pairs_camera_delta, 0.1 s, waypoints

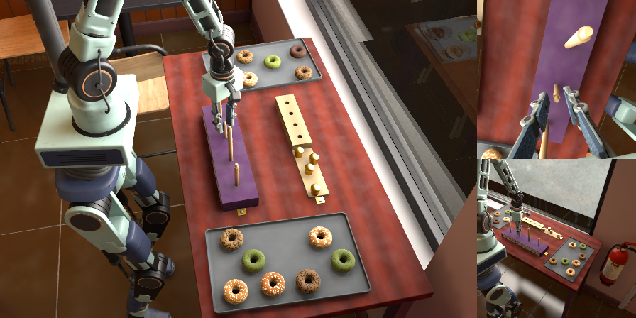R -41 -105 1416, 1 65 76, -76 50 -42, 30. Base. Camera 1113, -1 -64 -76

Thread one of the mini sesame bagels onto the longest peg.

position x=+4 y=-50 z=-31 rotation rx=+0.5 ry=-0.4 rz=-0.5 grip=+40 | base forward=+0 left=+0 turn_left=+0.0
